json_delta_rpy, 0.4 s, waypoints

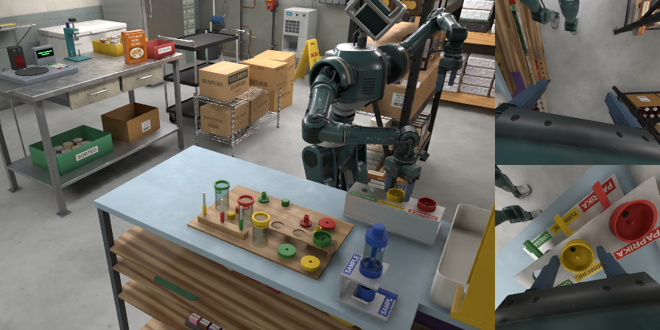R 466 -329 121, 1 -1 -100, 99 -12 1, 70. L 304 246 351, 0 0 -100, -1 100 0, 110. Base. Camera 1022 -1518 861, -66 59 -47, 66 75 1

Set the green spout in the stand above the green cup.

{"right": {"position": {"x": -9.2, "y": -52.1, "z": 45.9}, "rotation": {"roll": 0.0, "pitch": -0.1, "yaw": 0.0}}, "left": {"position": {"x": -0.3, "y": 0.0, "z": 0.1}}, "base": {"forward": -0.2, "left": 0.0, "turn_left": 0.0}}
